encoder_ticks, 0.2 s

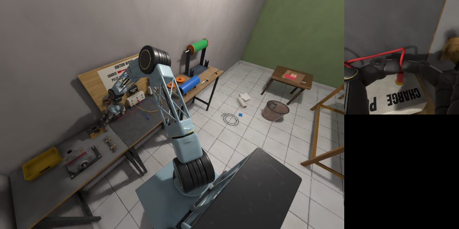R joints 19 53 34 92 -19 32 -81, 826 135 42, 15 30 -94, -15 95 28, 0, tips 0 -14 156, 30 113 167, 0 9 159, -30 109 170. Torso joints 531. Base. Camera 1 154 829, 52 -41 -75, -62 -78 0
2265,2650,2440,3100,1835,2409,1127,0,0,-14,156,30,113,167,0,9,159,-30,109,170,531,0,0,2048

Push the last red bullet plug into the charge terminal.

2261,2655,2439,3089,1835,2415,1126,0,0,3,146,30,106,172,0,-20,138,-30,108,170,531,0,0,2048
